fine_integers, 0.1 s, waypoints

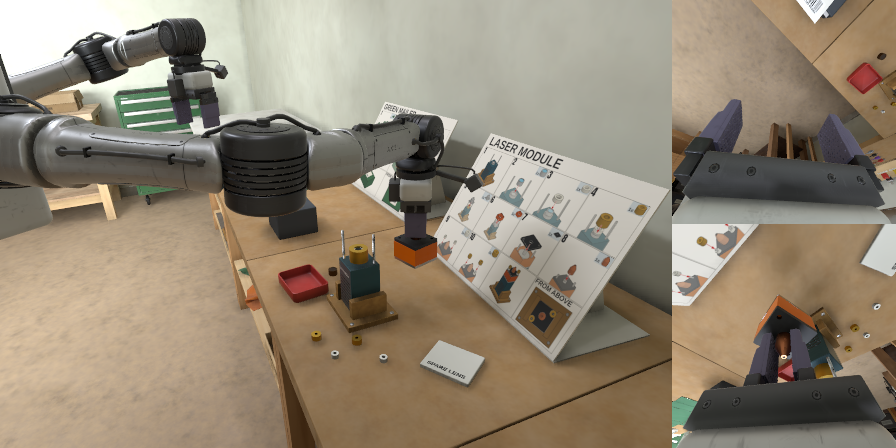R 530 -593 151, 0 0 -100, -87 -49 0, 19. L 441 -80 330, 0 0 -100, 0 -100 0, 94. Base. Camera -128 -963 495, 69 60 -40, 63 -77 -6
53009,-59258,15067,27077,-15874,69,1866,44121,-8023,33039,31416,5,3,9400,0,0,0

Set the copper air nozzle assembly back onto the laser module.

52300,-58817,18186,27186,-15701,29,882,44127,-8041,33044,31417,5,4,9400,-26,40,-10
